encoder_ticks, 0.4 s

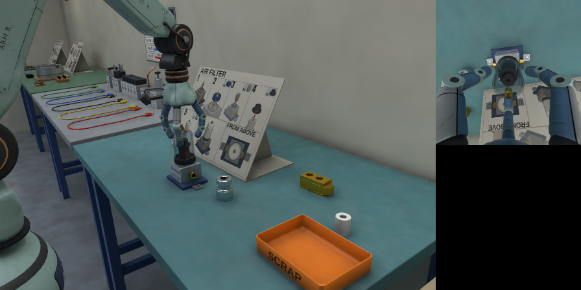R joints -13 12 108 -3 50 -38, 416 98 136, 0 1 -100, 61 80 1, 68, tips 0 -42 147, 36 21 146, -36 21 147. Torso joints 205. Base. Camera 19 -712 439, 50 79 -35, 83 -55 -6
1902,2183,3282,2019,2611,1612,68,0,-42,147,36,21,146,-36,21,147,205,0,0,2048

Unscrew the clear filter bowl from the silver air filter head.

1901,2182,3283,2018,2610,2167,67,0,-42,147,37,21,146,-36,21,147,205,0,0,2048
